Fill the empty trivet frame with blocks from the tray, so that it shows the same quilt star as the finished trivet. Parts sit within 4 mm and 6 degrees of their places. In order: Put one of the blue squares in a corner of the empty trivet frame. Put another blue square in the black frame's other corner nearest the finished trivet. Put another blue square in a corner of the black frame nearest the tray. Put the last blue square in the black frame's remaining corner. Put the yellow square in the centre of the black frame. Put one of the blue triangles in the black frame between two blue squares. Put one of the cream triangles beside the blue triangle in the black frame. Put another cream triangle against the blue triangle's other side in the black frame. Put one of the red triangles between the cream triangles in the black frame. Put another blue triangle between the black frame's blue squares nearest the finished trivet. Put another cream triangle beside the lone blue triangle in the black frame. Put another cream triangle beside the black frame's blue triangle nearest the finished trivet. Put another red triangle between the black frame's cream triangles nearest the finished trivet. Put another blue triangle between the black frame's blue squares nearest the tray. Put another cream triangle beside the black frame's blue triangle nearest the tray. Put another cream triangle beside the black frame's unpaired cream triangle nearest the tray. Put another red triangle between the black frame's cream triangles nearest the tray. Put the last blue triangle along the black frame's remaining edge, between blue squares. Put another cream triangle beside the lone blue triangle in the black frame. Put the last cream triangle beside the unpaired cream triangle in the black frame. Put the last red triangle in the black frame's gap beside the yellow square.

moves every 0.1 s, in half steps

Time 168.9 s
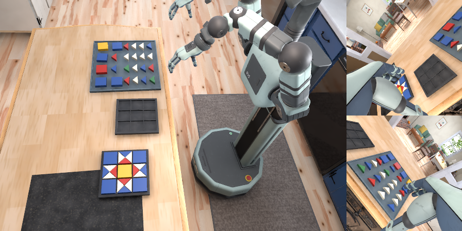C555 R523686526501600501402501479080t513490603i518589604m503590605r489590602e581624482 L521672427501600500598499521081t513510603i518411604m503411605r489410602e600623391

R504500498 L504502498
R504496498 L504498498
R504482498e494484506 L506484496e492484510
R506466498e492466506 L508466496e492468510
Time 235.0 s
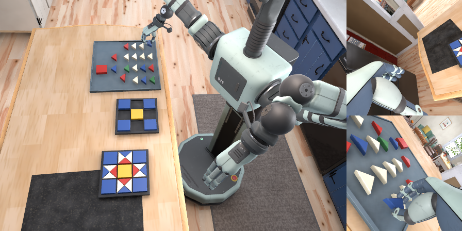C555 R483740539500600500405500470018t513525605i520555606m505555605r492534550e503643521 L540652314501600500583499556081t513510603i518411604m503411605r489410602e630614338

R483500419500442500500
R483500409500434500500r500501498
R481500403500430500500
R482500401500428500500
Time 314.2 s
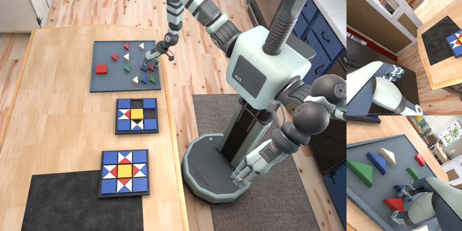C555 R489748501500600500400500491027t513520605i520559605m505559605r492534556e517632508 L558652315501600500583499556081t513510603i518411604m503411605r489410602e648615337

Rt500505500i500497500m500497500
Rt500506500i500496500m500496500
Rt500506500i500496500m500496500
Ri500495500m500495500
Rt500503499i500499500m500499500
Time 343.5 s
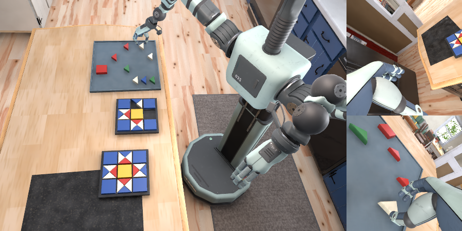C555 R473743543500600500400500493031t512518604i520561605m505562605r492534556e520638517 L558652315501600500583499556081t513510603i518411604m503411605r489410602e648615337

hold
hold
R506500500
hold
R506504498
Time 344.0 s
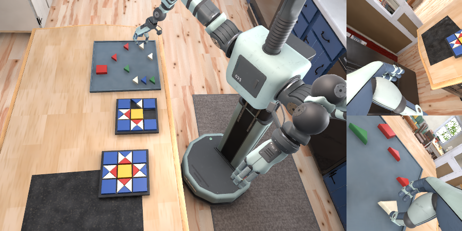C555 R473743543500600500400500493031t512518604i520561605m505562605r492534556e520638517 L558652315501600500583499556081t513510603i518411604m503411605r489410602e648615337

R506510498502502500500
R506516500
R506518500500502500500
R506516500
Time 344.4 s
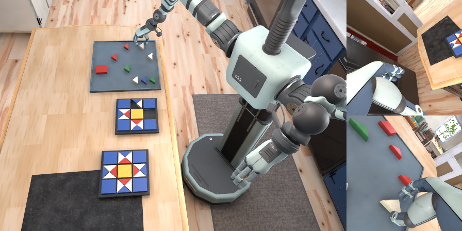C555 R473746543500600500400500494031t512518604i520561605m505562605r492534556e519640518 L558652315501600500583499556081t513510603i518411604m503411605r489410602e648615337

R504514498
R504510498
hold
hold
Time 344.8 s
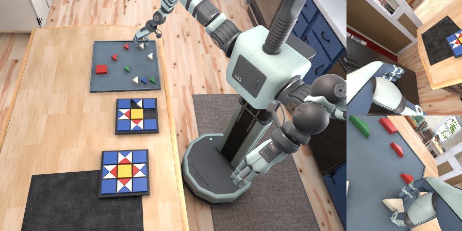C555 R473748543500600500400500495031t512518604i520561605m505562605r492534556e519641518 L558652315501600500583499556081t513510603i518411604m503411605r489410602e648615337

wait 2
Rt500501500i500498500m501499500
Rt500505500i500495500m501495500
Ri500495500m500495500
Rt500504500i500495500m500495500
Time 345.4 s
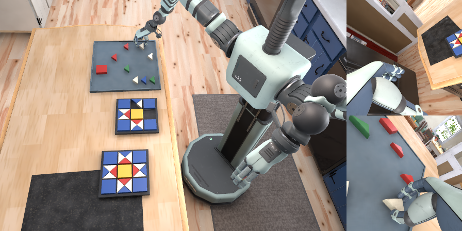C555 R473748543500600500400500495023t513522604i520557605m505557605r492534556e519641518 L558652315501600500583499556081t513510603i518411604m503411605r489410602e648615337

Rt500504500i500495500m500495500
Rt500504500i500495500m500495500
Rt500501500i500499500m500499500
Rt501505499i499498499m500499499r500500499
Rt501509497i499496498m500497498r500500497
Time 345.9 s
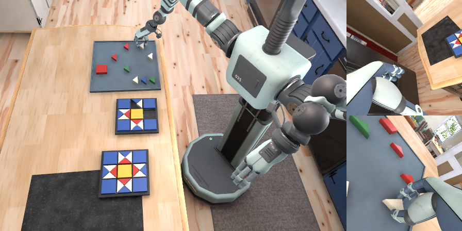C555 R473748543500600500400500495020t513522605i520554606m505555605r492534555e519641518 L558652315501600500583499556081t513510603i518411604m503411605r489410602e648615337

hold
Rt501509498i499494499m500495499
R506494498r500500498
R506486498r500500498
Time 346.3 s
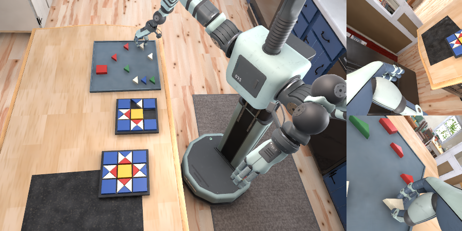C555 R473748543500600500400500495018t513523604i520554606m506554605r492534552e519641518 L558652315501600500583499556081t513510603i518411604m503411605r489410602e648615337

R506476498r500500498
R506470498500496500500
R506470490500490500500r500500498
R505476478500482500500
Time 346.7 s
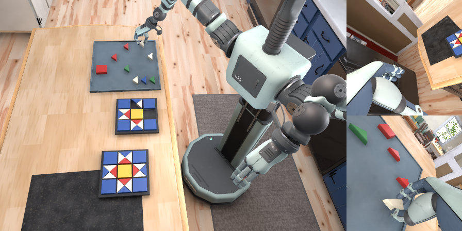C555 R473742543500600500400500492018t513523605i520553606m505554605r492534550e520637516 L558652315501600500583499556081t513510603i518411604m503411605r489410602e648615337

R503486460500466500500
R504496442500452500500t500509498r500501498
R503500428500438500500
R503500418500430500500
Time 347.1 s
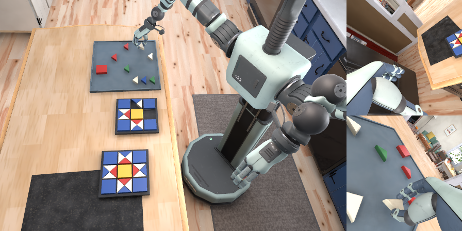C555 R473740532500600500408500460018t512523605i520553606m505554605r492535548e518637514 L558651315501600500583499556081t513510603i518411604m503411605r489410602e648615337

R501500414500426500500e484522493
R503500412500426500500r500501499e482522491
R503500412500424500500
R503500412500424500500
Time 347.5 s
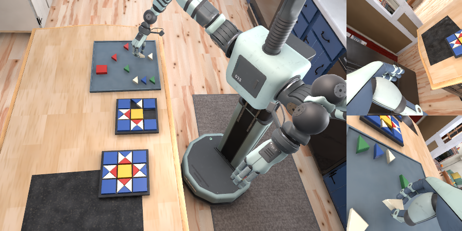C555 R472740514500600500442500419018t512523604i520553606m506554605r492536547e515638510 L558651315501600500583499556081t513510603i518411604m503411605r489410602e648615337

R503500412500426500500
R505500412500426500500
R505500412500426500500
R505500412498426500500
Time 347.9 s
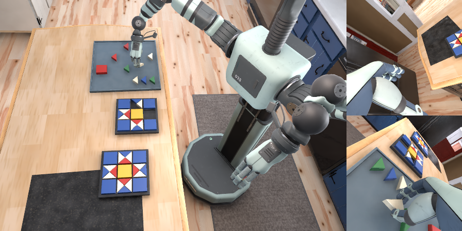C555 R471740496500600500493500400018t512523604i520553606m506554605r492536547e508641500 L558652315501600500583499556081t513510603i518411604m503411605r489410602e648615337

R507500410498426500500
R509500410500426500500
R509502410500426498500
R509502412500426498500
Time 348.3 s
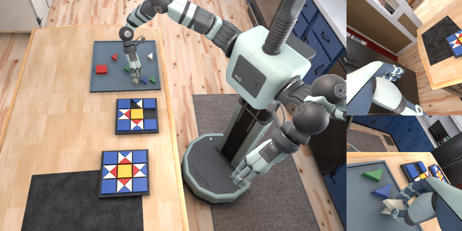C555 R471740480500600500539500408018t512523604i520553606m506554605r492536547e503645487 L558651315501600500583499556081t513510603i518411604m503411605r489410602e648615337

R509502412498424500500
R511502412498426500500
R513502413500426500500t502509497
R513502413500426500500
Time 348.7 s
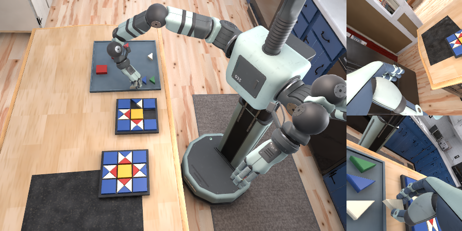C555 R470740459501600500585499447018t512523604i520553606m506554605r492536547e499652473 L558652315501600500583499556081t513510603i518411604m503411605r489410602e648615337

R513502415500426500500
R511502420500430502500
R512502432498440502500
R514504443498450502500
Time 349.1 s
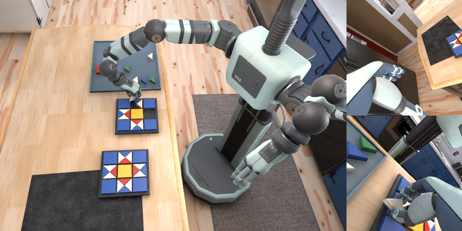C555 R469740442501600500600499495018t513523604i520553606m505554605r492536547e498662463 L558652315501600500583499556081t513510603i518411604m503411605r489410602e648615337

R515506463500468502500
R513508480500482502500
R512506494500490502500
hold
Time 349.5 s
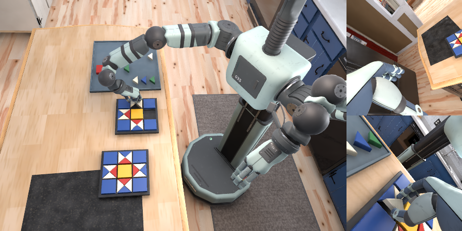C555 R469741437501600500599499510018t513523604i520553606m505554605r492536547e499666459 L558652315501600500583499556081t513510603i518411604m503411605r489410602e648615337

R514502502
hold
Rt500509498
hold
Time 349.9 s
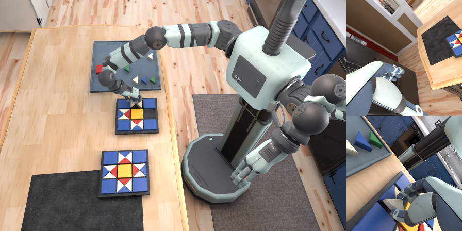C555 R469742437501600500599499511018t513523604i520553606m505554605r492536547e499666459 L558651315501600500583499556081t513510603i518411604m503411605r489410602e648615337

hold
hold
R512500504
hold
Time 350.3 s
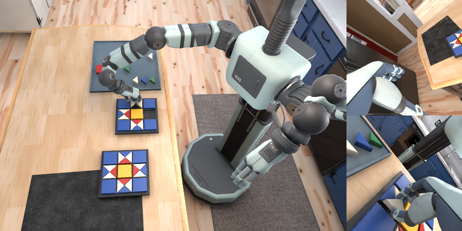C555 R469742437501600500599499511018t512523604i520553606m505554605r492536547e499666459 L558652315501600500583499556081t513510603i518411604m503411605r489410602e648615337

hold
hold
R514502504502502500500
R514504504502506498500
R514508504
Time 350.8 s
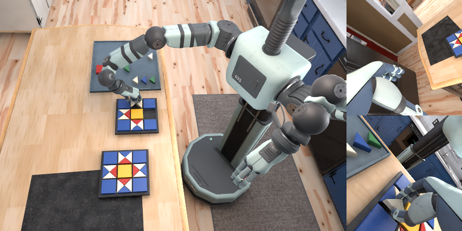C555 R469742437503600501600497508018t512523604i520553606m505554605r492536547e499666460 L558652315501600500583499556081t513510603i518411604m503411605r489410602e648615337

R514510502
R512510502
R512508500
R514506502
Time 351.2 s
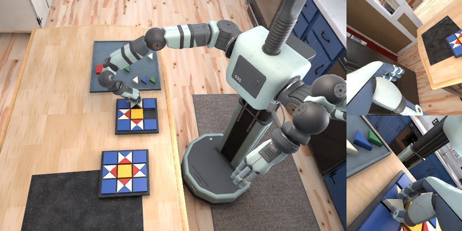C555 R469744437503600501600497508018t512523604i520553606m505554605r492536547e499668460 L558652315501600500583499556081t513510603i518411604m503411605r489410602e648615337

R516504503500500500500
hold
hold
hold
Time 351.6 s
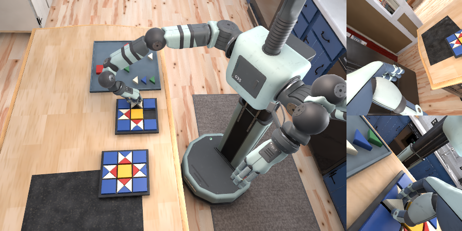C555 R469745438504600500600496508018t512523604i520553606m505554605r492536547e499668460 L558651315501600500583499556081t513510603i518411604m503411605r489410602e648615337

hold
Rt502509499m499496498
Rt501504499i500498499m500498499
Rt500500499i500501500m501500500
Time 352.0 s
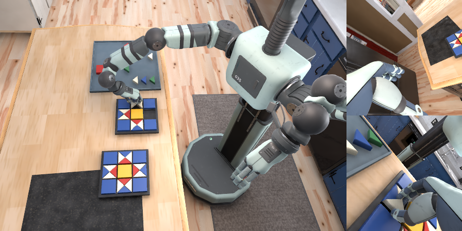C555 R469744438504600500600496508018t512522604i520553606m505554605r492536547e499668460 L558652315501600500583499556081t513510603i518411604m503411605r489410602e648615337

Rt500500499m501501500
Rt500499500m500501500
Ri500501500m500501500
Rt500499500i500501500m500502500
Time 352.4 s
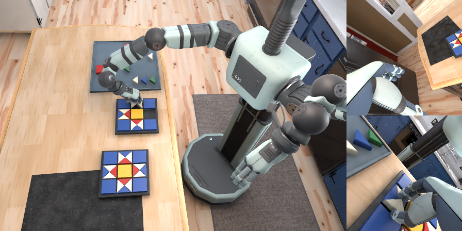C555 R469744438504600500600496508022t512521604i520555606m506555605r492536547e499668460 L558652315501600500583499556081t513510603i518411604m503411605r489410602e648615337

Rt500495500i500506500m500506500
Ri500507500r500499504
Rt500497501i500505500
Rr500499504
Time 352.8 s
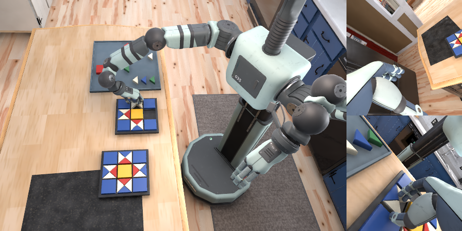C555 R469744438504600500600496508032t512517604i520561606m506561605r492535550e499668460 L558652315501600500583499556081t513510603i518411604m503411605r489410602e648615337

Rt501501500r500499505
R512498502
R512492502r500500503
R512488502r500500502
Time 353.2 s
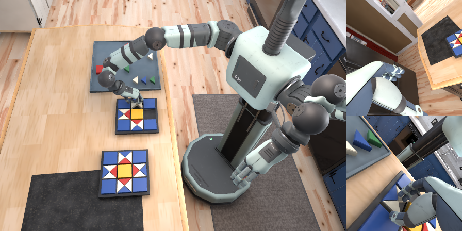C555 R469743438503600500600496508031t513518604i520561606m506561605r492534555e499667460 L558652315501600500583499556081t513510603i518411604m503411605r489410602e648615337

R512488506500504502500
R510492512500512502500
R505496524502524502500
R497498538502540502500
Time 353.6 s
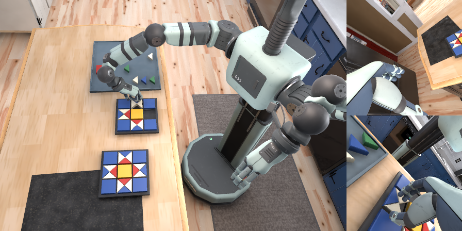C555 R468742441503600501600497494031t513518604i520561606m506561605r492534556e498665463 L558652315501600500583499556081t513510603i518411604m503411605r489410602e648615337

R492500552502556502500
R488500562502568504500
R488500566502572504500
R488498564502574502500
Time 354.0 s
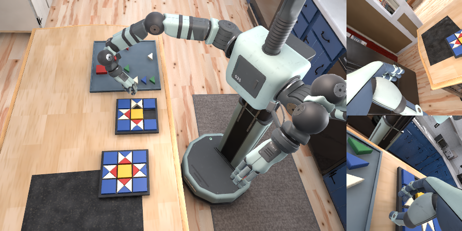C555 R462742454502600501585498447031t513518604i520561606m506561605r492534556e498661477 L558651315501600500583499556081t513510603i518411604m503411605r489410602e648615337

R488500562502574502500
R486498563502576502500
R486498563502574502500
R486498563502576500500
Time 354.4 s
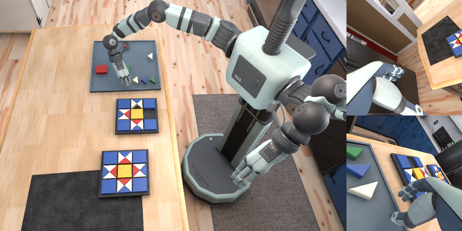C555 R456742469502600501543500410031t513518604i520561606m506561605r492534556e500656490 L558652315501600500583499556081t513510603i518411604m503411605r489410602e648615337

R486498563502574500500
R484498563502574502500
R484498563502576502500
R482498563502576502500
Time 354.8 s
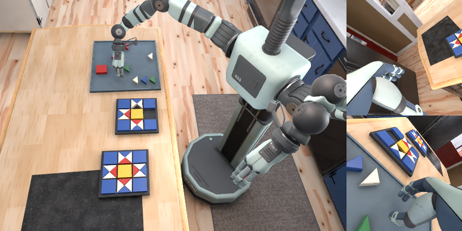C555 R451742483502600501488501401031t513518604i520561606m506561605r492534556e505650500 L558651315501600500583499556081t513510603i518411604m503411605r489410602e648615337

R480498565502576502500
R478498565502576502500
R480498565502576502500
R480498565502576502500
